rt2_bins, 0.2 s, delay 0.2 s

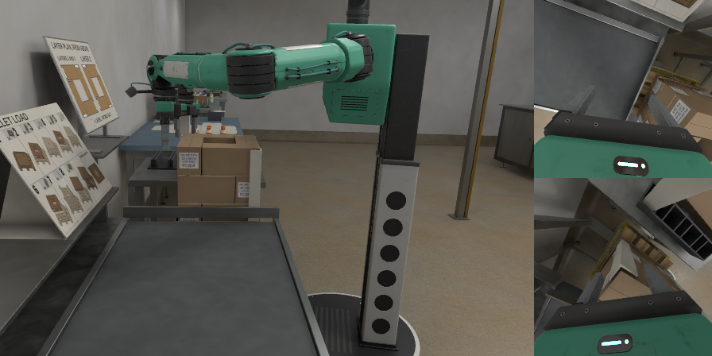R 686 -138 986, -1 1 -100, -50 -86 0, 74. L 588 341 1037, 1 0 -100, 36 -93 0, 99. Base. Camera 134 1509 1267, 13 -96 -26, -99 -14 4

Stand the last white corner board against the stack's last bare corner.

0 136 103 158 128 128 127 82 128 128 128 128 128 128 25 128 128 128
